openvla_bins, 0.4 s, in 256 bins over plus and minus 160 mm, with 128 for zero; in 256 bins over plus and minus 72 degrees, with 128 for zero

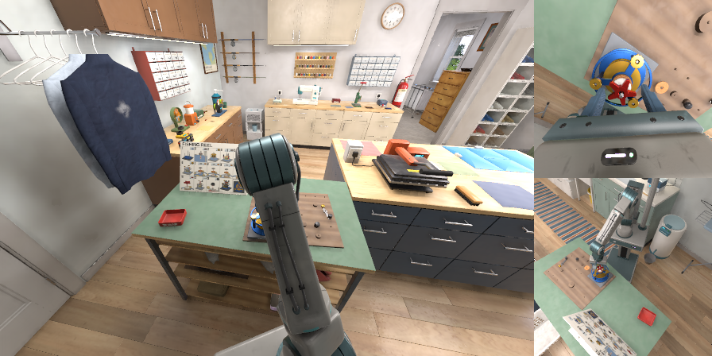R -7 128 792, -1 82 57, 85 -29 44, 65. Base. Camera 1541, 0 -82 -57

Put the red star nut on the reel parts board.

128 129 127 128 128 128 150 128 128 128
